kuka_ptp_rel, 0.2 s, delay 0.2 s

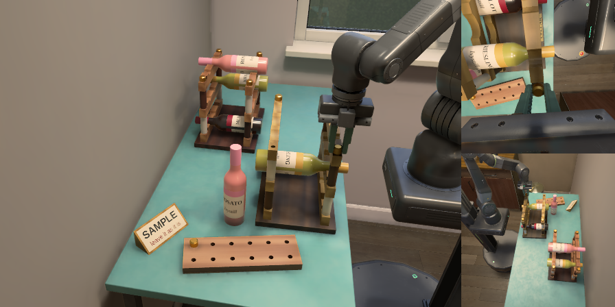R joints -41 13 110 0 57 -52, 348 163 254, 0 0 -100, -100 -4 0, 20. Torso joints 485. Base. Camera 452 985 757, 15 -82 -55, -98 -19 1

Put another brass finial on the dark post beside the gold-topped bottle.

GRIP(32.7)
